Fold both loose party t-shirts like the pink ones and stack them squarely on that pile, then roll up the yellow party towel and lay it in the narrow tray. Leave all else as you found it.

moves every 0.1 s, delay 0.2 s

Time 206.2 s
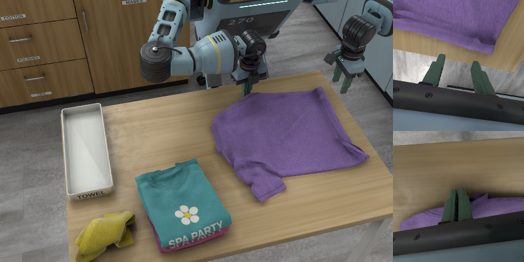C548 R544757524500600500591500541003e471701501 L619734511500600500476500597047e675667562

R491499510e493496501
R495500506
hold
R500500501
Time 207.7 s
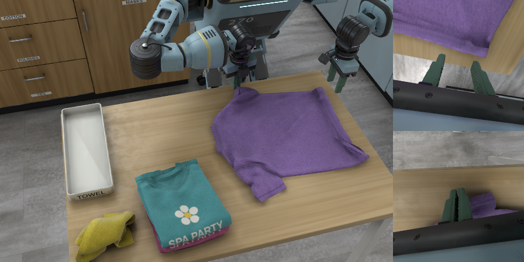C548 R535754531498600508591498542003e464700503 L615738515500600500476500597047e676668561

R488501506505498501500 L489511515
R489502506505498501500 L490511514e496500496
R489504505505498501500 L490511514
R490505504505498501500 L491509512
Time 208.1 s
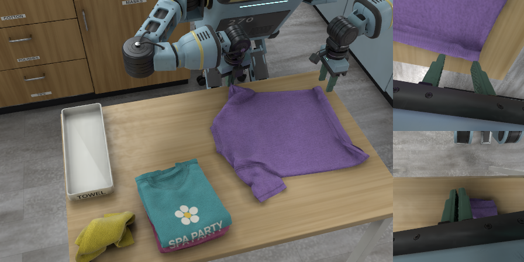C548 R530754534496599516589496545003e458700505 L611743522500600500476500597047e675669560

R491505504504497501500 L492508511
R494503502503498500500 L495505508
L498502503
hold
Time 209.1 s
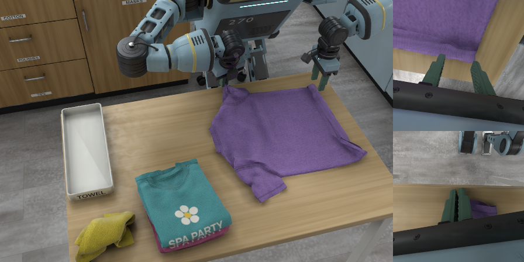C548 R526756536494597524588494547003e453702507 L607747527500600500476500597047e674670558

L492513510500502500500
L492514509
L494514507500501500500
L496513505500502500500
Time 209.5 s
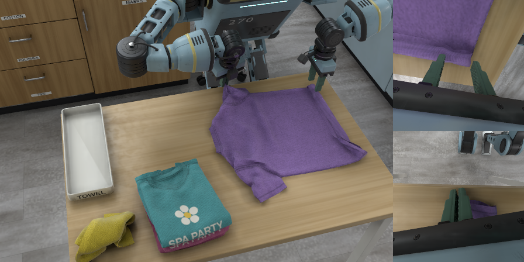C548 R526756536494597524588494547003e453702507 L604751530500600500478500598047e672672556

L498512503e498505496
L499512501e497503496
L500511500
L500509500
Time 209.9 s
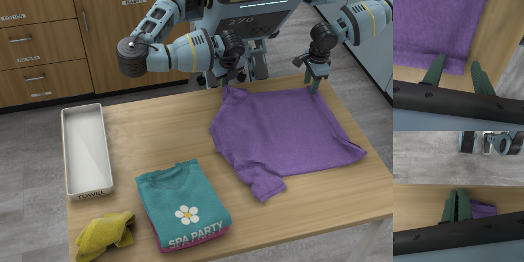C548 R526756536494597523588494548003e453702507 L602756532500600500480500598047e671674554

L500505500
hold
R500501500
hold
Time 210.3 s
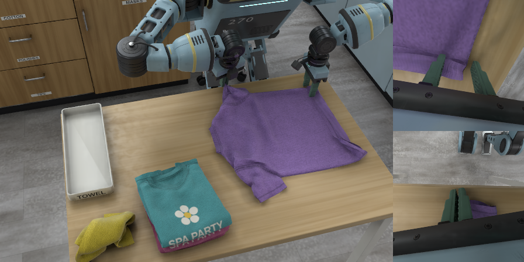C548 R526756536494597523588494548003e453702507 L602759532500600499480501598047e671675553

L500504500501500500494
L501504499
L501504499502500501493
L501504499
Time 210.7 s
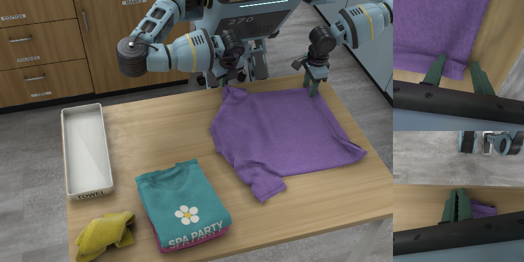C548 R526756536494597524588494547003e453702507 L602759532501600498480502598041e671675553

L501504499501500500490
L501504498501500500490
L500504499502500500494
L501504498
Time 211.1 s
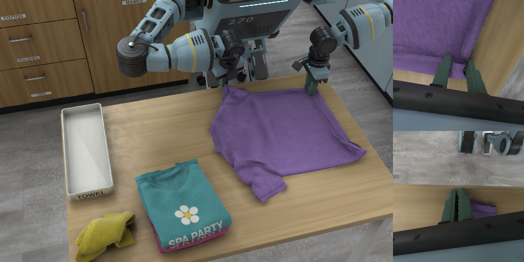C548 R526756536494597523588494547003e453702507 L603759531500600498480502598024e671675553

L501504498501500500493
L501504497
L501504498501500500495
L501504497
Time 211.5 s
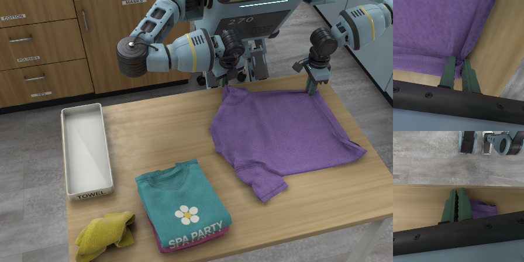C548 R526756536494597523588494548003e453702507 L603759530500600499480501598013e671675553

L501504497
L501504497
L501504497
hold
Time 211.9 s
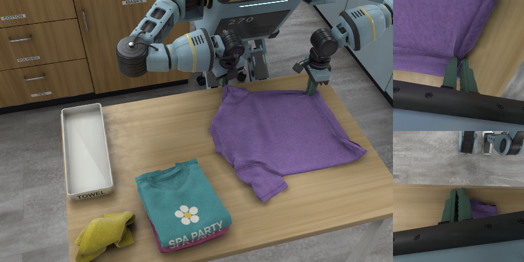C548 R526756536494597523588494548003e453702507 L603759529500600500480500598007e670675553

hold
hold
hold
R500493497 L501500499501500501500
R501486495 L501496498502500501500
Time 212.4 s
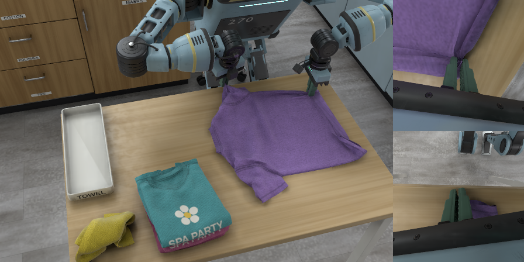C548 R526756536494597523588494548003e453702507 L603759528500600500480500598007e670676553

R502481493501501501500 L501494497502500501500
R502480492 L500492497502500500495
R502478491501501501500 L501492497503500500500
R502477488501501501500 L501491496503500501500
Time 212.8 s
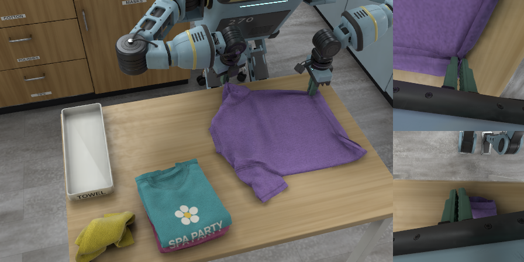C548 R526749534494597524588494547003e453699507 L603757527499600502480497598006e671675553

R503476485501501501500 L501491495503500501500
R504476483501502501500 L501491494504500501500
R504477480e504485498 L501491493504500501500
R505478478501501500500 L501491493504500501500e497494499
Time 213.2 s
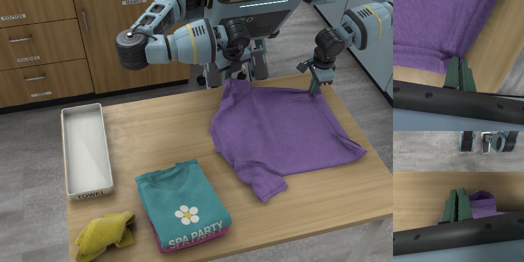C548 R527739528493596526589494545003e454694506 L604753526498600507480493598004e671674553

R506479475501502501500 L501492492504500501500e496494498
R506481472501502501500 L502492491504500501500e496499497
R506485470501501501500 L502494491504500501500
R507487469501501501500 L502495490504500501500
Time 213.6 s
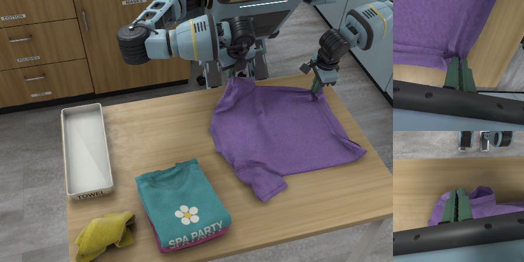C548 R529729518493596527590495542003e457688505 L604749522496599513480486597004e670672553

R507491468501502501500e513487496 L502496490505500501500
R508495466501502501500e511486497 L502497489505500501500
R508499466e513494496 L502499489504500501500
R507504466501502501500e514493496 L502500489504500501500
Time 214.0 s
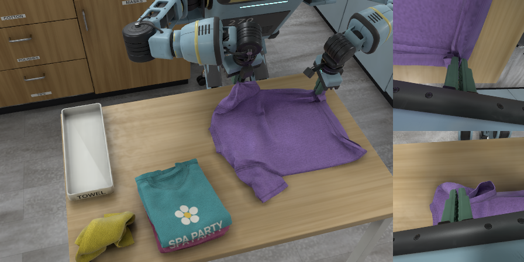C548 R532725504492595530591495540003e461685503 L605747518495598520480479596004e668674551

R507509467e515491496 L502502490504500501500
R507510468500502500500 L502502489504500501500
R507515470500502501500 L502504490504500501500
R506519471501502501500 L502505491504500501500
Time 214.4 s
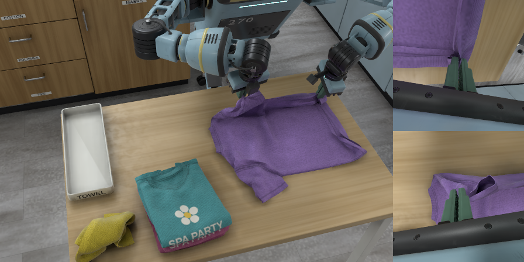C548 R536726490492594532592495538003e468681502 L606747513493596526480473594004e666675549

R506520474 L502506492504500501500
R505522477501501500500 L501506493504500501500
R505523479501502501500 L501507494504500501500
R504524482 L501507494504500500500
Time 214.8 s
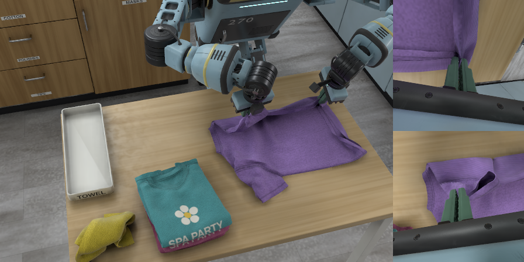C548 R538736477492594534593495535003e478686499 L607750509491594533481466592004e663679545

R504524485500501501500 L501507495503500500500
R503523487e514508498 L501507496503500501500
R502522489500501500500 L501507496503500501500
R502520491500502500500 L501507497503500501500
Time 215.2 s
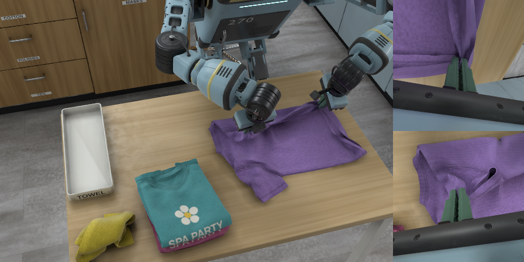C548 R540745470491593536594496534003e483690498 L607752507491593537481462591004e661681544

R501519493 L500506498
R501516495501501500500 L500504499502500500500
R501509497 L500503499
hold
